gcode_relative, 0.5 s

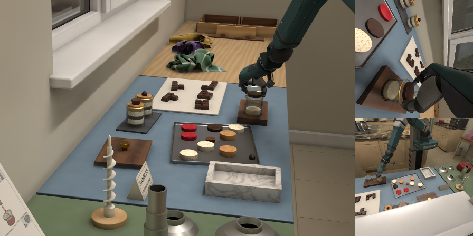R 274 -655 879, -32 -48 -82, 84 -55 0, 28, tips 15 17 125, 15 76 125, 6 44 67. Camera 643 1232 1439, -6 -94 -33, -100 5 4

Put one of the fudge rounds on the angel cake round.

G91 G1 X0.4 Y0.0 Z-1.8 A0.0 B0.0 C0.0 S33.3
M100 (thumb) 0.1 -9.2 0.5
M100 (index) 0.0 9.2 1.1
